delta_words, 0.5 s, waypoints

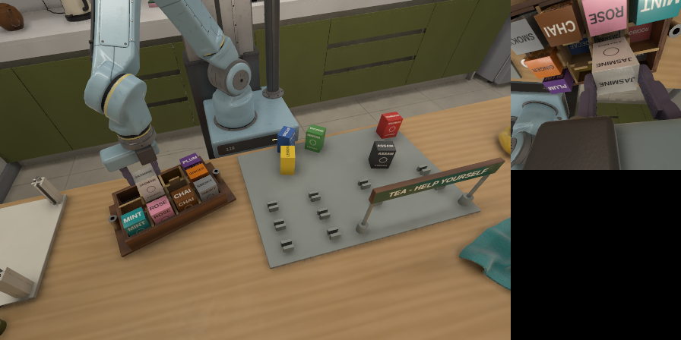R -255 419 409, -1 100 0, -86 -1 -52, 46. Base. Camera 555, -4 72 69, 100 6 0

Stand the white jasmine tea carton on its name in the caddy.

R down 9 tipaway 0 close 3 B500500500
